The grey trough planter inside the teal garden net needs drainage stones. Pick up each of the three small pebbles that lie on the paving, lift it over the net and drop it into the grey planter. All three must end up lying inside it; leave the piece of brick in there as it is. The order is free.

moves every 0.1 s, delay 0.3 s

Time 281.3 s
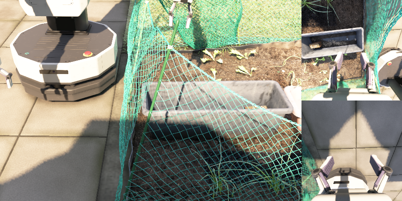C535 R358674521500600500400500502096e350572583 L523620557493600495401494510050e520555637

L444495499500497499500
L443501500500497499515
L446505502499498499500
L449507503498498499530
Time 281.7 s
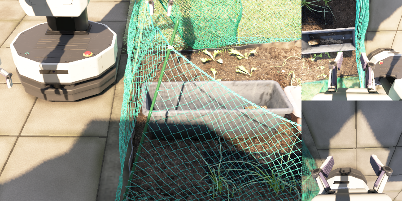C535 R358674521500600500400500502096e350572583 L505614557497600496400497507050e507542636

L456508504498498500500
L464508504498498500519
L473508503
L480506502499499501500
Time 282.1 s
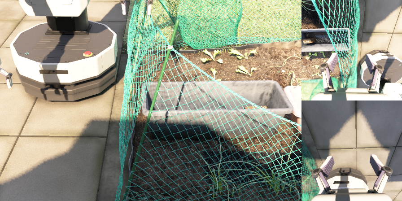C535 R358674521500600500400500502096e350572583 L485616558500600494400500503081e492532634

L489504502
hold
hold
hold
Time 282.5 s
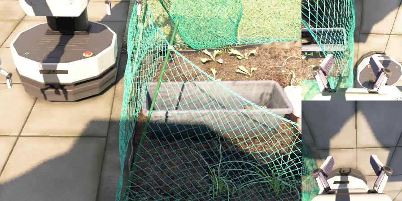C535 R358674521500600500400500502096e350572583 L476618559500600493400501502096e484529633

hold
hold
hold
hold
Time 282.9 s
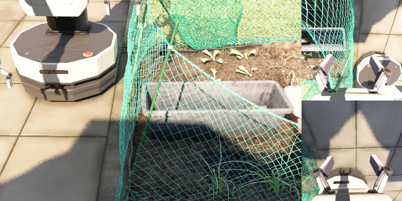C535 R358674521500600500400500502096e350572583 L476618559500600493400500502096e485529633

hold
hold
hold
hold
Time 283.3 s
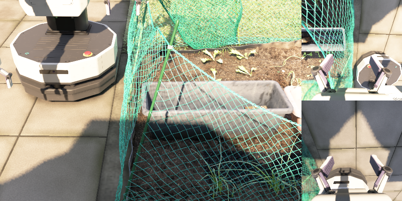C535 R358674521500600500400500502096e350572583 L476618559500600493400500502096e485529633

hold
hold
hold
hold
